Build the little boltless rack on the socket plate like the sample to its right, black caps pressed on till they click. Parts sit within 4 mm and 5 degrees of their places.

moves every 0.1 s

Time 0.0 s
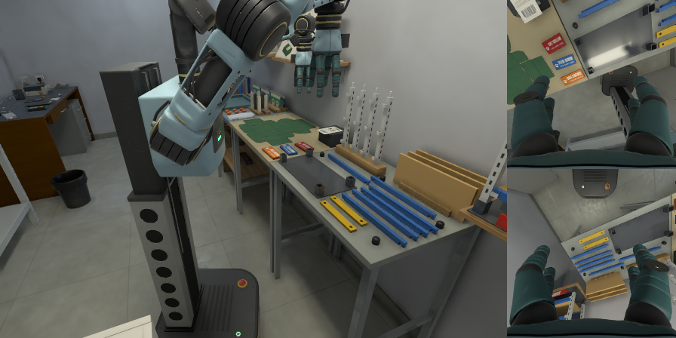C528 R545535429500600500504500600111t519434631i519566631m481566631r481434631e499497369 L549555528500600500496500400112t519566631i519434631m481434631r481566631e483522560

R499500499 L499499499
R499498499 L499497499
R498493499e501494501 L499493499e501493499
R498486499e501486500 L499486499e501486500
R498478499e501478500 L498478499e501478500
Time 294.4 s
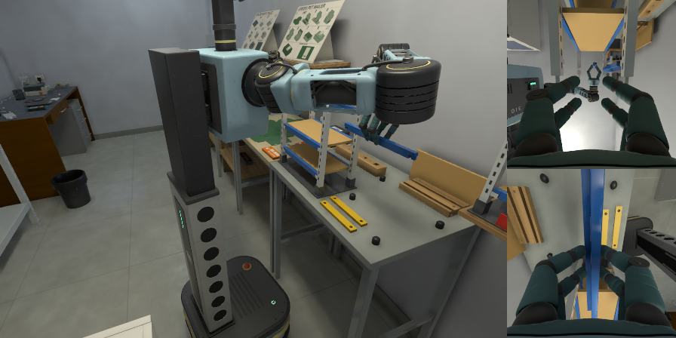C528 R589573436501600500406501466012t519487629i519515631m481515631r481486630e563524364 L544555548532535412594500534030t518523631i519476631m481477631r481523631e452549580

R465469551
R468475557
R469479561t500531480m500453459
R470481562
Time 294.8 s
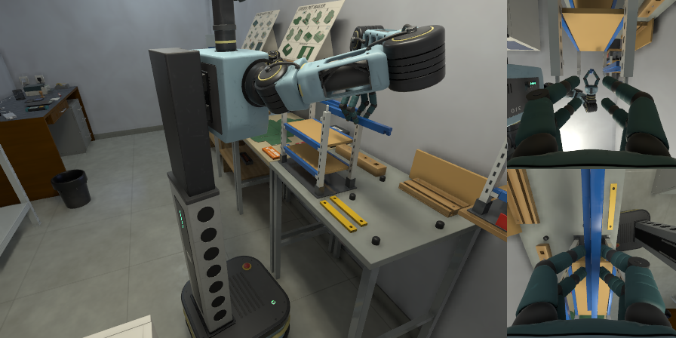C528 R578564454501600499406501466012t519487629i519515631m481515631r481486630e571513378 L544555549532535412594500534030t518523631i519476631m481477631r481523631e452549580

R470482563e515469562
R470483563e510471564
R469482564e505474565
R469483563e500479566
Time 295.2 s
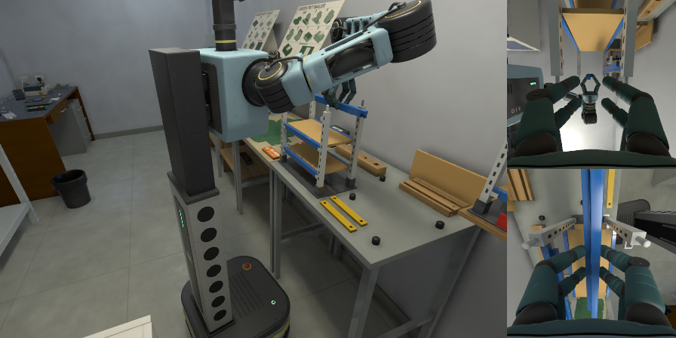C528 R569558475501600499406500466012t519487629i519515631m481515631r481486630e575503399 L544555549532535412594500534030t518523631i519476631m481477631r481523631e452548580

R469484563e495482565
R467492555
R464506543
R465517527
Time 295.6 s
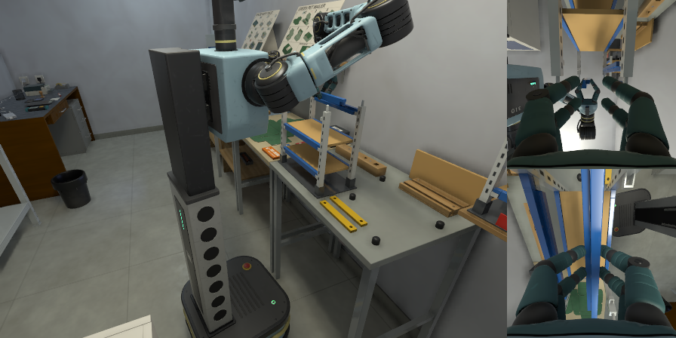C528 R559555494501600499406500466012t519487629i519515631m481515631r481486630e573498419 L544555549532535412594500534030t518523631i519476631m481477631r481523631e452549580

R471523511
R480519501
R489512497
hold
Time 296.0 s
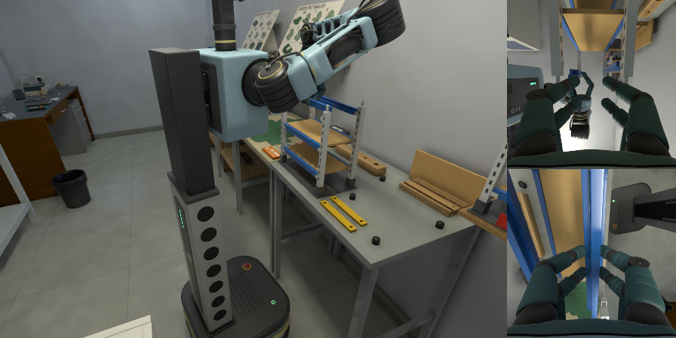C528 R551561497501600500406500466012t519487629i519515631m481515631r481486630e573499424 L543555549532535412594500534030t518523631i519476631m481477631r481523631e452549580

R498501499
hold
hold
R497500499501501500500t499531481i500453458m500453458
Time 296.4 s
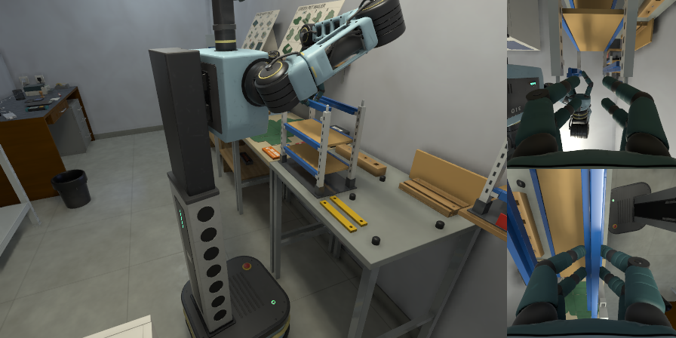C528 R551562497500600500406500466012t519487629i519515631m481515631r481486630e573499424 L543555549532535412594500534030t518523631i519476631m481477631r481523631e452549580

R494501499501503500500
R493501496500504500500
R493500493500504500500
R492500492500501500500
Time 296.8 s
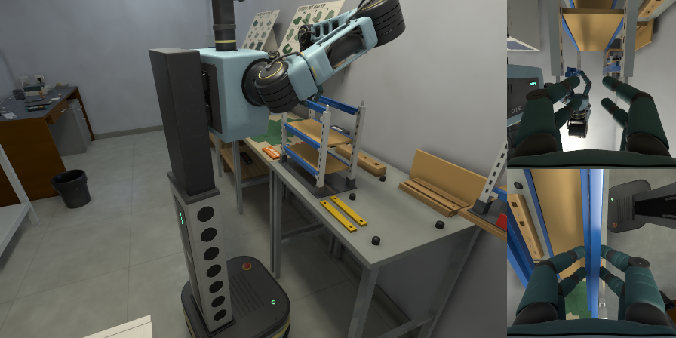C528 R549562496500600500405500469012t518486630i519515631m481515631r481486630e573499424 L543555549532535412594500534030t518523631i519476631m481477631r481523631e452549580

R491501492500498500500
R492502495500496500500
R493503497500495500500
R495504499
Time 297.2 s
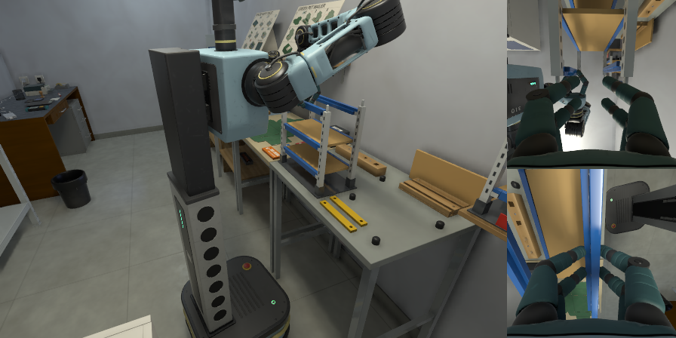C528 R547563495500600500406500466012t518486630i519515631m481515631r481486630e573498424 L543555549532535412594500534030t518523631i519476631m481477631r481523631e452549580

R497507499
R499509498
R499510498
hold
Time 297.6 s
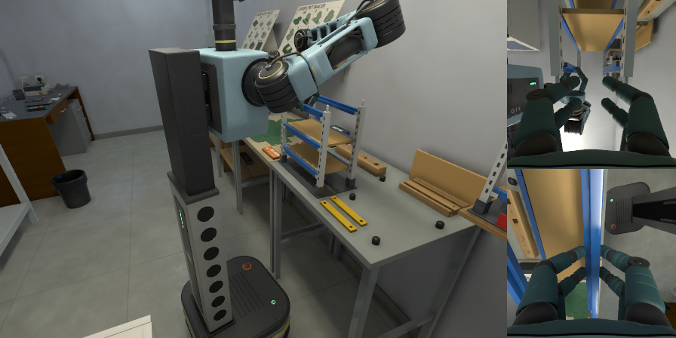C528 R546566495500600500406500465012t518486630i519515631m481515631r481486630e573499424 L544555549532535412594500534030t518523631i519476631m481477631r481523631e452549580

hold
hold
hold
Rt501530482
R500501499t500524488i500460472m500460472r500539473
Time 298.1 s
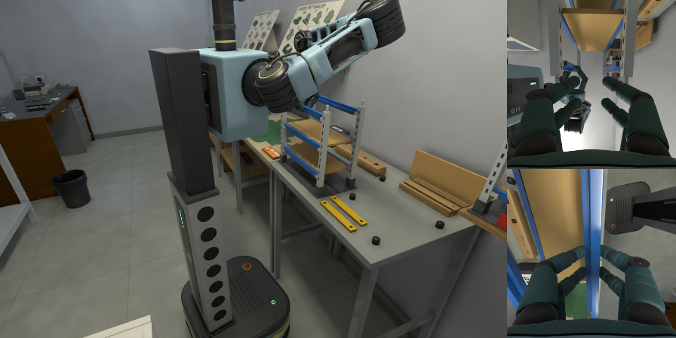C528 R546567495500600500406500465012t518486630i519515631m481515631r481486630e574500424 L543555549532535412594500534030t518523631i519476631m481477631r481523631e452549580

Rt500509497i500484494m500484494r500515494
Rt499499500i500501500m500501500r500499500
Rt500497500i500503500m500503500r500497500
R500501498t500496500i500505500m500505500r500496500
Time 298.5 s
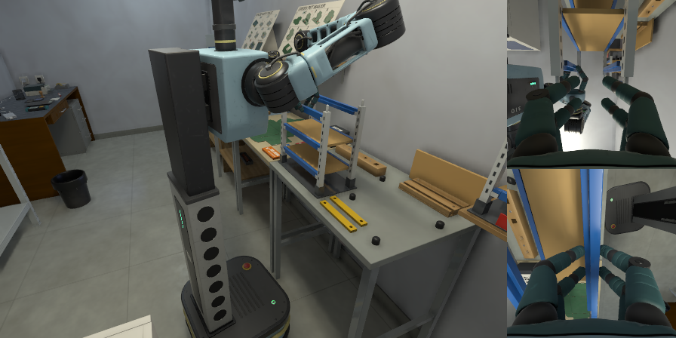C528 R546567495500600500406500465017t518484630i519517631m481517631r481484631e574500425 L543555549532535412594500534030t518523631i519476631m481477631r481523631e452549580

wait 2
Rt500498500i500502500m500502500r500497500
Rr500497500
Rt500498501
R500498499t500498501
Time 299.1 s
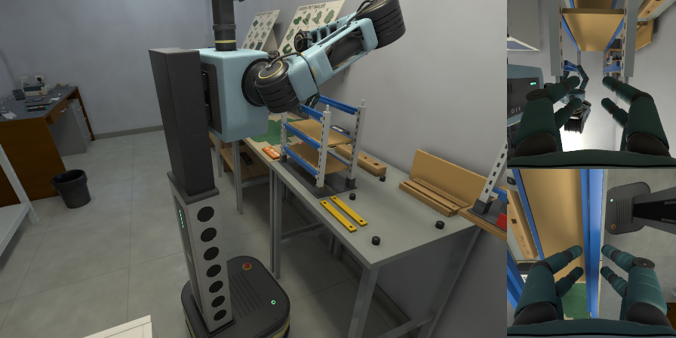C528 R546567495500600500406500465025t518480630i519522631m481522631r481479631e574500425 L543555549532535412594500534030t518523631i519476631m481477631r481523631e452549580

R501489499
R502478500
R503462499501500499500
R505452498501500498500
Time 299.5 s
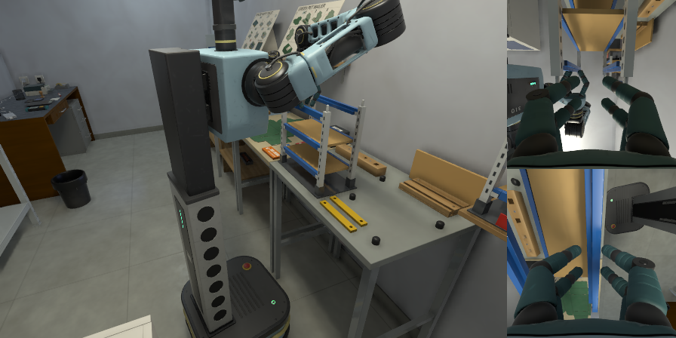C528 R547561495500600500406501465027t518478631i519522631m481522631r481478631e573498424 L544555549532535412594500534030t518523631i519476631m481477631r481523631e452549580

R520453492502500496500
R536464486502500495500
R552478480502500494500
R562490476502500494500
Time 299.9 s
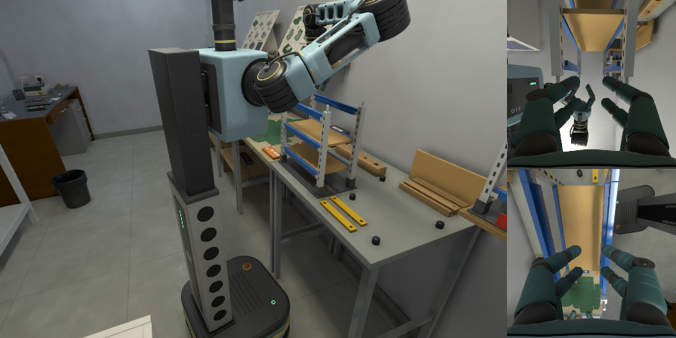C528 R557548492505600503407506465027t518478631i519522631m481522631r481478631e572496416 L543555549532535412594500534030t518523631i519476631m481477631r481523631e452549580

R566497475502500493500e506509467
R567500474502501493500e505510469
R567500474502501493500e504511471
R567501474502500493500e504513474
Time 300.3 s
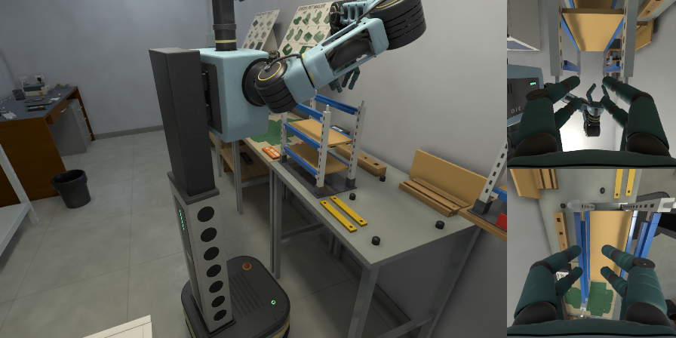C528 R579547484512599505407513465027t518478631i519522631m481522631r481478631e574499405 L544555549532535412594500534030t518523631i519476631m481477631r481523631e452548580

R567504474502500493500e504515477
R567509474502500493500e503514480
R566515475502501493500
R564521475502501493500
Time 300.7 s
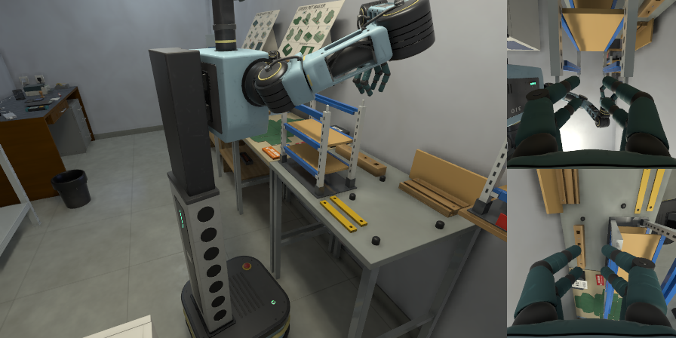C528 R601549476518598508408520466027t518478631i519522631m481522631r481478631e575504397 L544555549532535412594500534030t518523631i519476631m481477631r481523631e452549580

R562528477502500493500
R559534477502500493500
R556540479502500493500
R554544479502500493500
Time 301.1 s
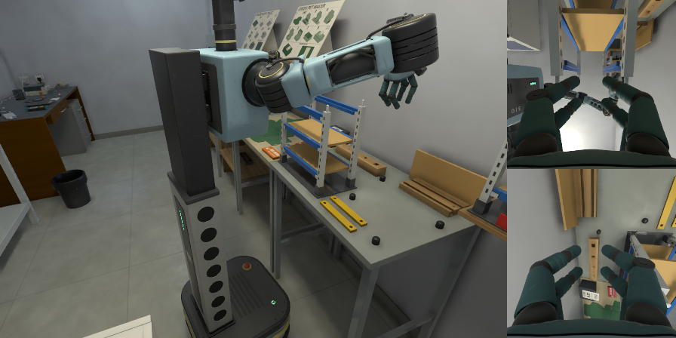C528 R622559469525596510410527467027t518478631i519522631m481522631r481478631e577510393 L544555549532535412594500534030t518523631i519476631m481477631r481523631e452549580

R552546480502500493500
R552547480502500493500
R551547480502500492500
R551547480502500492500
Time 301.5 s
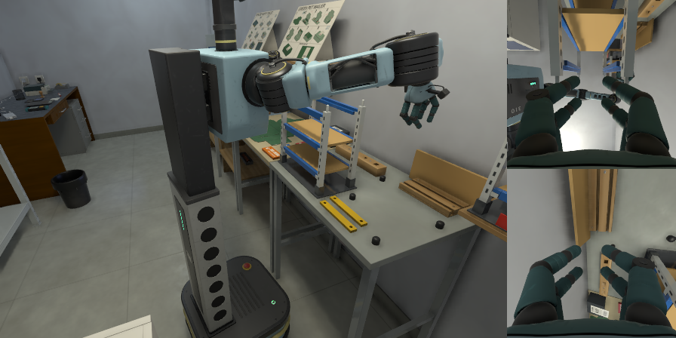C528 R640575463531594512412533467027t518478631i519522631m481522631r481478631e579518393 L544555549532535412594500534030t518523631i519476631m481477631r481523631e452549580

R551547481502500493500
R551547481502500493500
R549546481502501493500
R547543482502501493500
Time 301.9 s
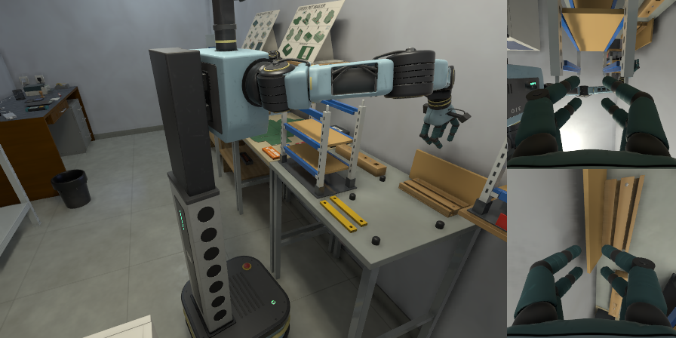C528 R657590457537592514414540468027t518478631i519522631m481522631r481478631e581526397 L544555549532535412594500534030t518523631i519476631m481477631r481523631e452548580

R538536485502500494500
R529527489502500495500
R516516493
R507508496
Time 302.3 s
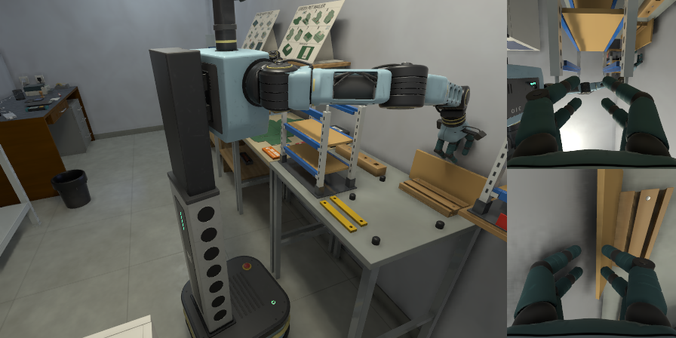C528 R668600452541590516416544469027t518478631i519522631m481522631r481478631e582533403 L544555548532535412594500534030t518523631i519476631m481477631r481523631e452548580

hold
hold
hold
hold
hold
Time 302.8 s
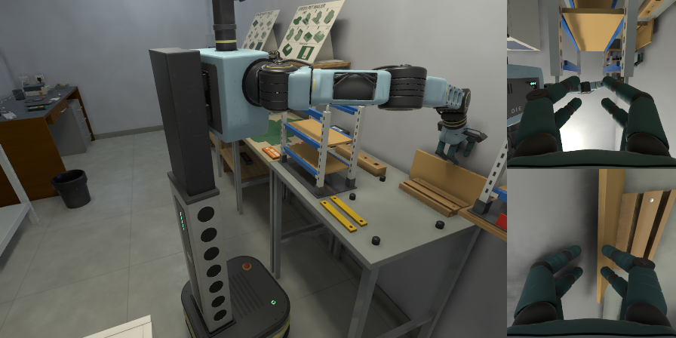C528 R669601452542589516416545469027t518478631i519522631m481522631r481478631e582533403 L544555549532535412594500534030t518523631i519476631m481477631r481523631e452549580

R497506501
R496513501
R495520501
R496523500
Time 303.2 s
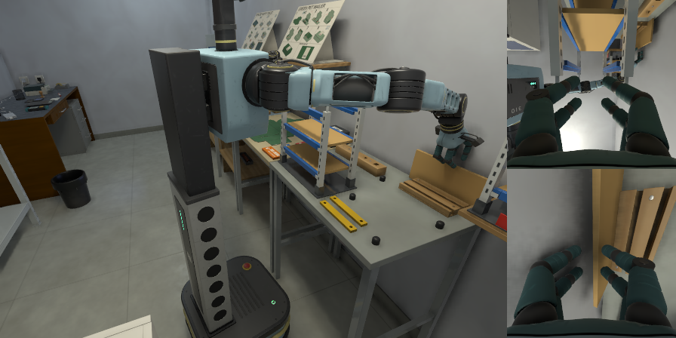C528 R668604453542589516416545470027t518478631i519522631m481522631r481478631e582535403 L544555549532535412594500534030t518523631i519476631m481477631r481523631e452549580

R497522500
R498519499
R498515499
R498512499
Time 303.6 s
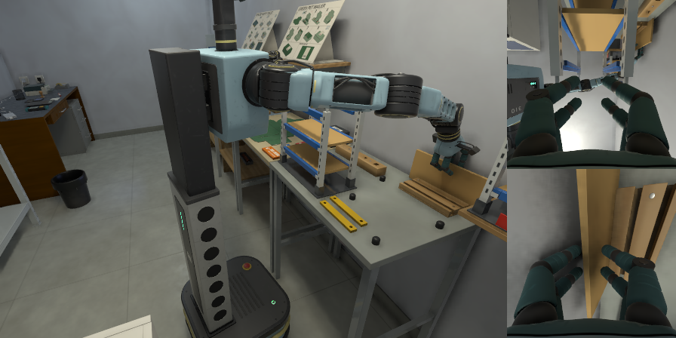C528 R668612453542589516416545469027t518478631i519522631m481522631r481478631e582538405 L544555549532535412594500534030t518523631i519476631m481477631r481523631e452548580

R498508500
hold
hold
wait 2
Rt500505500i500495500m500494500r500505500
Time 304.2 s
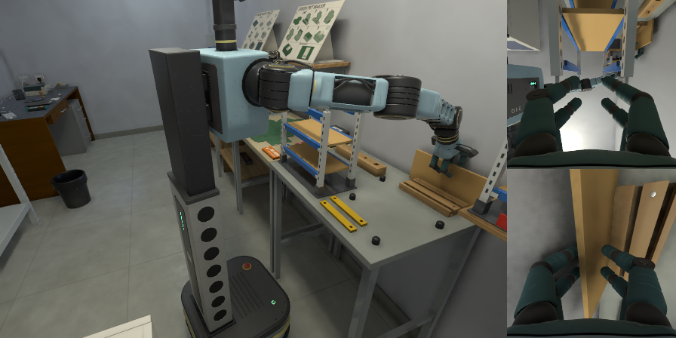C528 R668614453542589516416545469027t518478631i519522631m481522631r481478631e582539406 L544555549532535412594500534030t518523631i519476631m481477631r481523631e452548580

hold
Rt500506500i500495500r500505500
Rt500506500i500495500m500494500r500505500
Rt500505500i500495500m500494500r500505500
